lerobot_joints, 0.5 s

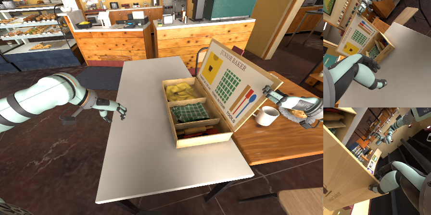R joints 42 28 17 83 134 -87 -115, 613 -228 1071, 85 52 2, -51 83 21, 14, tips 13 25 105, 18 52 105, 3 53 105. L joints 9 87 10 128 116 -74 4, 401 309 989, 9 8 -99, -59 81 1, 33, tips 13 -18 105, 18 -63 105, 3 -63 105. Torso joints 221. Base. Head 17 36. Camera 157 26 1348, 68 24 -69, 29 -95 -5
{"right_j1.pos": 42.0, "right_j2.pos": 28.0, "right_j3.pos": 16.5, "right_j4.pos": 83.2, "right_j5.pos": 133.7, "right_j6.pos": -87.3, "right_j7.pos": -114.7, "right_grip.pos": 18, "right_thumb_x.pos": 13.0, "right_thumb_y.pos": 25.2, "right_thumb_z.pos": 105.1, "right_index_x.pos": 17.8, "right_index_y.pos": 51.8, "right_index_z.pos": 105.2, "right_middle_x.pos": 3.3, "right_middle_y.pos": 52.6, "right_middle_z.pos": 105.0, "left_j1.pos": 8.8, "left_j2.pos": 86.6, "left_j3.pos": 9.6, "left_j4.pos": 127.7, "left_j5.pos": 116.1, "left_j6.pos": -73.7, "left_j7.pos": 4.0, "left_grip.pos": 41, "left_thumb_x.pos": 12.8, "left_thumb_y.pos": -18.0, "left_thumb_z.pos": 104.6, "left_index_x.pos": 18.0, "left_index_y.pos": -63.4, "left_index_z.pos": 105.1, "left_middle_x.pos": 3.2, "left_middle_y.pos": -63.2, "left_middle_z.pos": 104.9, "t1.pos": 220.6, "forward.pos": 0.0, "left.pos": 0.0, "turn_left.pos": 0.0, "pan.pos": 17.3, "tilt.pos": 35.5}

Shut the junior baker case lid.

{"right_j1.pos": 42.0, "right_j2.pos": 28.1, "right_j3.pos": 15.3, "right_j4.pos": 85.7, "right_j5.pos": 131.9, "right_j6.pos": -87.1, "right_j7.pos": -114.3, "right_grip.pos": 15, "right_thumb_x.pos": 12.0, "right_thumb_y.pos": 27.2, "right_thumb_z.pos": 103.7, "right_index_x.pos": 17.8, "right_index_y.pos": 51.2, "right_index_z.pos": 105.0, "right_middle_x.pos": 3.3, "right_middle_y.pos": 52.5, "right_middle_z.pos": 105.0, "left_j1.pos": 8.7, "left_j2.pos": 86.6, "left_j3.pos": 9.7, "left_j4.pos": 127.7, "left_j5.pos": 116.1, "left_j6.pos": -73.7, "left_j7.pos": 4.0, "left_grip.pos": 41, "left_thumb_x.pos": 12.8, "left_thumb_y.pos": -17.8, "left_thumb_z.pos": 104.6, "left_index_x.pos": 18.4, "left_index_y.pos": -63.7, "left_index_z.pos": 105.2, "left_middle_x.pos": 3.2, "left_middle_y.pos": -63.3, "left_middle_z.pos": 104.9, "t1.pos": 220.6, "forward.pos": 0.0, "left.pos": 0.0, "turn_left.pos": 0.0, "pan.pos": 17.3, "tilt.pos": 35.5}
